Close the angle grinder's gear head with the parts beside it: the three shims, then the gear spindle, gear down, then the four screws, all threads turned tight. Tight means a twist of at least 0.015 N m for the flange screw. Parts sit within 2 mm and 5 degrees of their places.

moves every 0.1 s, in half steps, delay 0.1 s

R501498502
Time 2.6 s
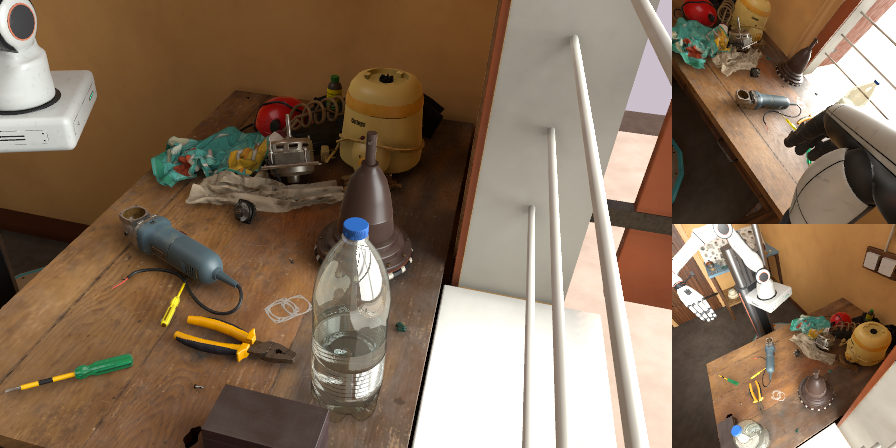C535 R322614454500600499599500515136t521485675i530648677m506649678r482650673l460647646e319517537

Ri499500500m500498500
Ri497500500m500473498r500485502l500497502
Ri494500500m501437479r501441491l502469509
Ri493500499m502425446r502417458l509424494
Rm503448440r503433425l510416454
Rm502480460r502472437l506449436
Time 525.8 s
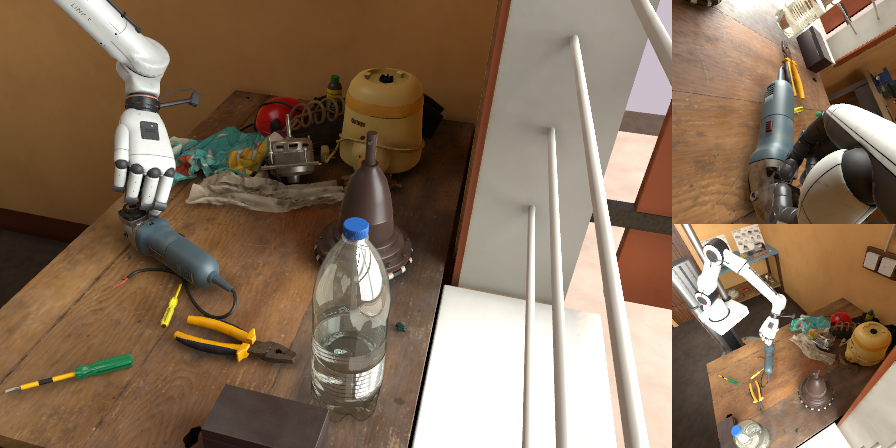C535 R412672507474596487546500411000t525553655i526581657m509562602r486558592l469557580e352532504

Rm500500503l501500502
Rt500502500i500497500l501498504
R499498498500502498500t500505500i500494500
R499498498500508498500
R499498498500534500500t500501499i500499499
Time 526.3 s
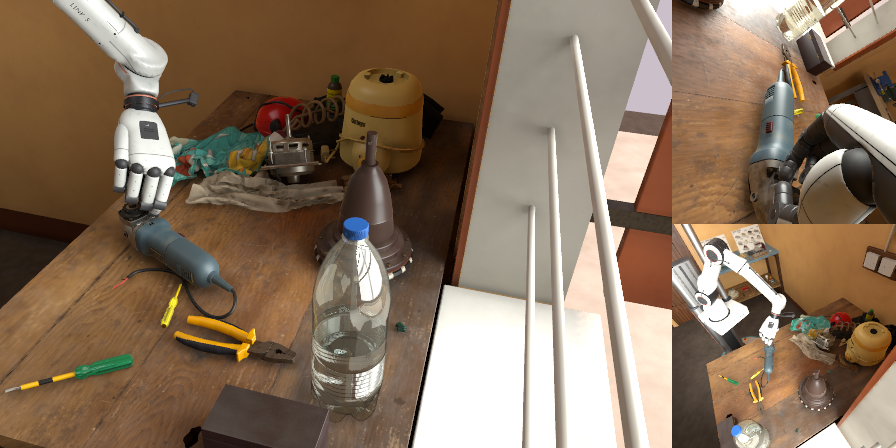C535 R412671507474596487544499410000t525556656i526578658m509562605r486557594l469555585e352532504

R499500496500562500500t500502498i501497497m500500499r500500499l501501498
R499500494502574500500t500504497i501495496m500500495r500500496l501501496
R499500494502580500500t501505497i501494497r500500496
R497500495500582500500t501506497m500500495r500500496l501501496
R497498495500576502500m500500496r500500496l501501496
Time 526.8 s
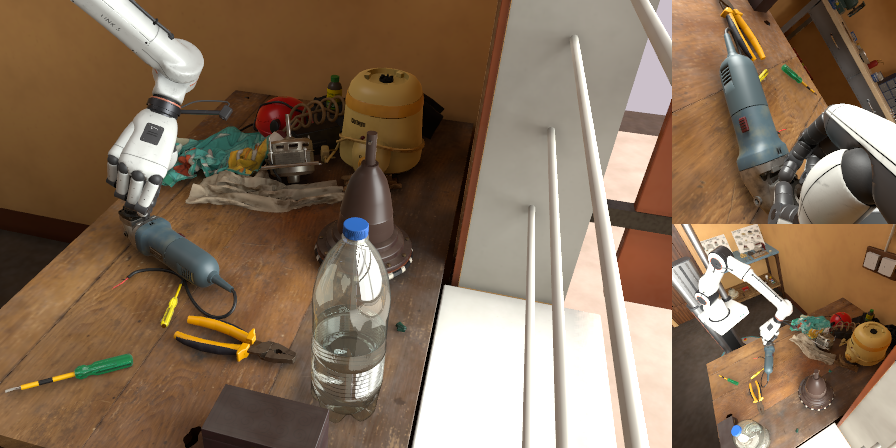C535 R412672507473596506477499403000t524556655i526577657m509562600r486557589l470556580e363541502

R497498495501548502500m500500496r500501496
R499500498502518500500m500500496r500501496l500501497
Rm500500496r500501496l500501497
Rm500500496r500501496l500501497
Rt501505498i501495498
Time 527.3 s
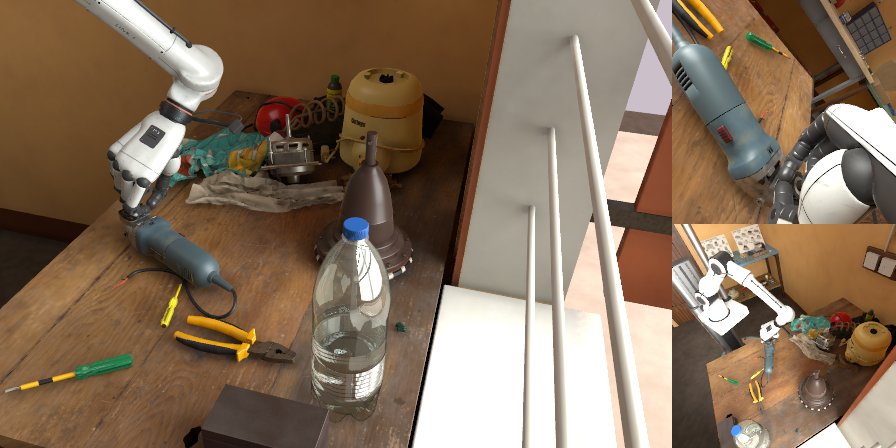C535 R412672507474596512456500410000t524556655i526577657m509562593r486558583l470558575e366543499

R499498498500498500500t500502499i500498499m500500501r500500501l500500501
R499500498500492500500t500499500i500501500m500500503r500499502
R499500498500466500500
R500498500500438500500t500498500i500503500m500500501r500500501
R500496502500424500500t500498500m500500501r500500501l500499501
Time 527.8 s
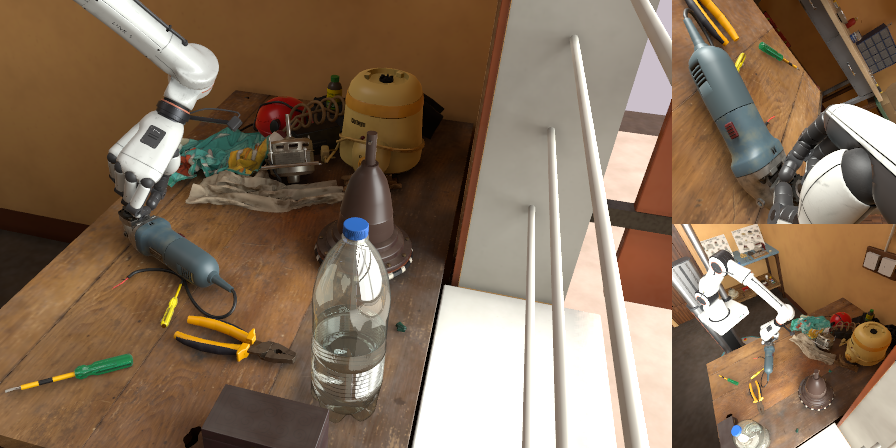C535 R412672507471596506480500402000t524554655i526578657m509562595r486557584l469558576e363541502

R500498502500422500500t500499500m500500503r500499503l501499503
R497498503500420500500m500501505l501498505
R497498503500424498500m499502505r500500503l501499506
R498496501500450498500m499501504r500500503l501498504
R498498500m500500503r500500503l500500503
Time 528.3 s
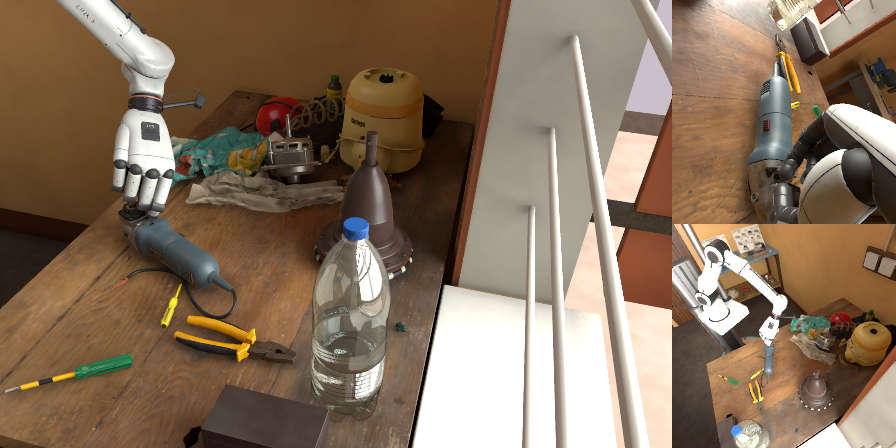C535 R411672507473596487544500410000t524553655i526580657m509563601r487557589l470556582e352532504

Rm500500503r499500503l500500502
Rm500500502r499500503
Rt500503500i500497500m500499503r500501503
Rt500505500i500495500
R499498498500506500500t500505500i500495500
